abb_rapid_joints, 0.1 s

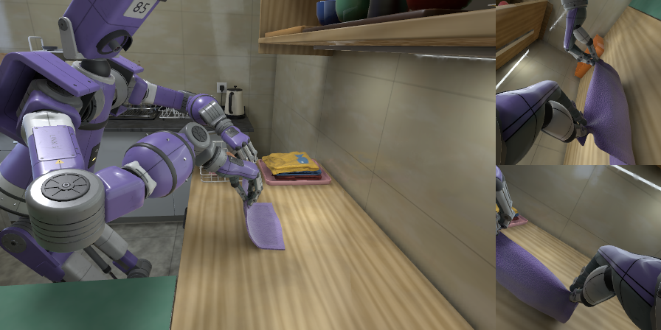R joints 81 60 -64 131 32 -68 67, 499 -152 158, 20 12 -97, 97 10 22, 0, tips 16 38 125, 22 52 126, 5 51 126, -13 47 121. L joints 88 51 -74 125 38 -45 13, 507 46 162, 48 -6 -87, -40 87 -28, 0, tips 16 -39 125, 22 -53 126, 5 -53 126, -13 -47 122. Torso joints 427. Base. Camera 451 -825 528, 6 92 -38, 100 -5 4
T_ROB_R: MoveAbsJ [80.7,60.4,-64.0,131.3,31.7,-68.4,67.5], vmax, fine, tool0;
T_ROB_R: g_MoveTo 0.0;
T_ROB_R: Set_thumb [15.6,38.2,125.4];
T_ROB_R: Set_index [21.6,51.8,126.1];
T_ROB_R: Set_middle [5.1,51.4,125.9];
T_ROB_R: Set_ring [-12.7,46.7,121.2];
T_ROB_L: MoveAbsJ [88.2,51.3,-73.9,125.0,38.2,-45.2,13.1], vmax, fine, tool0;
T_ROB_L: g_MoveTo 0.0;
T_ROB_L: Set_thumb [15.6,-38.9,124.8];
T_ROB_L: Set_index [21.6,-53.0,126.4];
T_ROB_L: Set_middle [5.4,-52.6,125.9];
T_ROB_L: Set_ring [-12.6,-46.9,121.9];
Set_torso [427.2];
Set_base [0.0,0.0,0.0];

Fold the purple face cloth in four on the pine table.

T_ROB_R: MoveAbsJ [78.1,61.5,-64.7,134.1,30.6,-69.6,69.1], vmax, fine, tool0;
T_ROB_R: Set_thumb [20.8,82.6,99.8];
T_ROB_R: Set_index [18.1,25.3,112.4];
T_ROB_R: Set_middle [4.9,38.1,118.9];
T_ROB_R: Set_ring [-12.7,46.6,121.1];
T_ROB_L: MoveAbsJ [84.9,52.8,-74.2,127.9,35.7,-45.1,14.6], vmax, fine, tool0;
T_ROB_L: Set_thumb [21.2,-80.9,100.2];
T_ROB_L: Set_index [18.3,-25.5,112.2];
T_ROB_L: Set_middle [5.0,-39.3,117.9];
